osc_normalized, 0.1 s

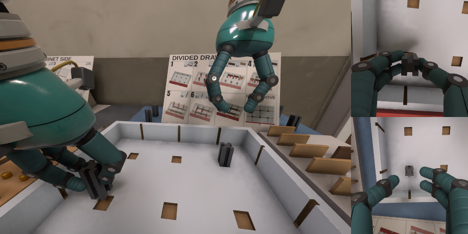R 369 -187 135, -24 11 -97, 34 94 2, 31, tips 0 -24 145, 12 23 147, -12 23 147. L 346 57 54, 24 -10 -97, -33 -94 1, 15, tips 0 17 145, 12 -15 147, -12 -15 146. Base. Head -15 23. Camera 197 -24 199, 89 -24 -40, -26 -96 0

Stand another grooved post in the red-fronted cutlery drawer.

[0.000, 0.000, 0.000, 0.000, 0.000, 0.000, 0.51, 0.000, 0.000, 0.000, 0.000, 0.000, 0.000, 0.000, 0.000, 0.000, -0.003, 0.001, -0.008, 0.000, -0.003, -0.004, 0.99, 0.000, 0.000, 0.000, 0.000, 0.000, 0.000, 0.000, 0.000, 0.000, 0.000, 0.000, 0.000, 0.000, 0.000]
